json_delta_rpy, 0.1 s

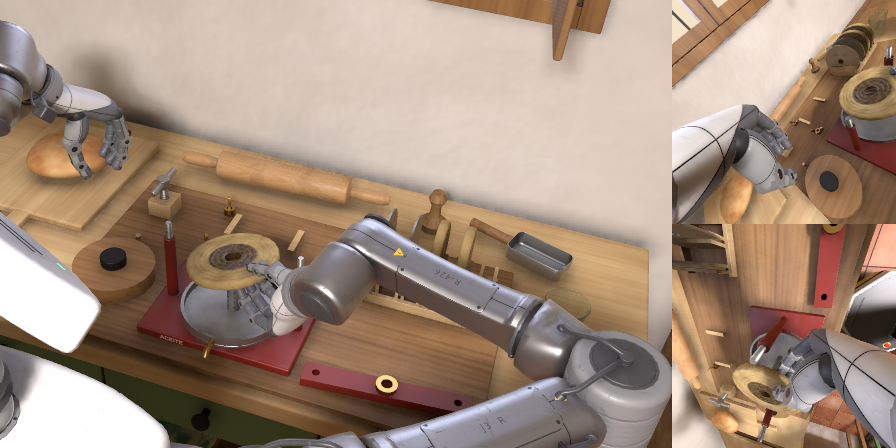R 536 -43 142, 51 85 -14, -3 -15 -99, 10, tips 16 37 134, 25 63 135, 7 63 135, -11 63 131. L 589 236 224, 0 0 -100, -90 43 0, 30, tips 15 -28 134, 25 -74 135, 6 -74 135, -11 -74 131. Base. Camera -257 -379 929, 75 21 -62, 33 -94 7

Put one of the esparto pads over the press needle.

{"right": {"position": {"x": 0.0, "y": 0.3, "z": -4.1}, "rotation": {"roll": -0.2, "pitch": 0.2, "yaw": 0.1}, "grip": 0.00}, "left": {"grip": 0.28}}
